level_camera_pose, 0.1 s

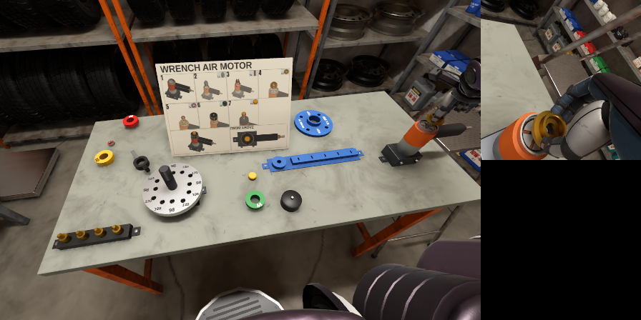R 558 389 460, 0 100 0, 77 0 64, 26, tips 13 18 105, 20 57 105, 5 58 105, -9 36 47, -18 35 43. Base. Camera 583, 0 79 61, 100 0 0
R639597365500600500577500564026t500500500i500500500m500500500r500500500l500500500 B500500500

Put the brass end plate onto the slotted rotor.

R639598365501600500577499564012t501515497i499491497m500495498
